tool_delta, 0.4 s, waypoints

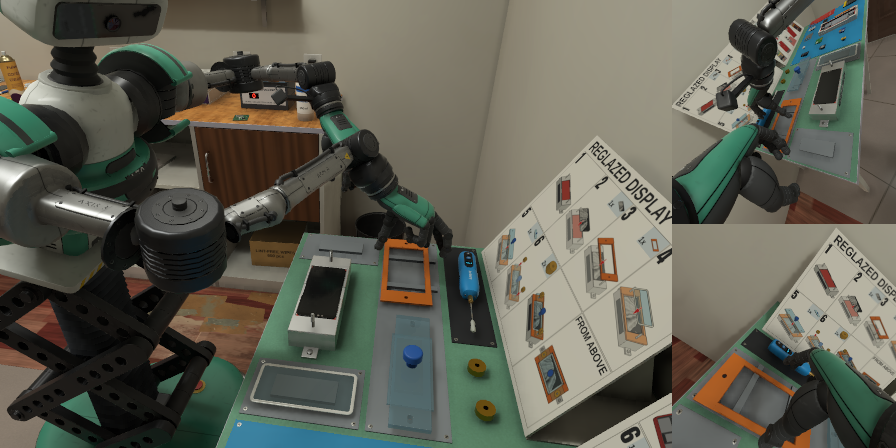R 144 454 692, 3 100 3, 99 -2 -14, 96, tips 15 -12 123, 24 106 124, 6 106 125, -10 40 67, -21 39 60. L 11 391 848, 0 100 -1, -59 1 81, 42, tips 15 -18 124, 24 -75 125, 6 -76 125, -10 -40 66, -21 -39 60. Base. Camera 513, 0 51 86, 100 -1 0

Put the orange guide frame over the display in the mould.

R497494547501496499500t500501500i500500500m500499500r500499501l501500501 L500500500500500500501t500499500i500500500m500500500r500500500l501501500 B500500500
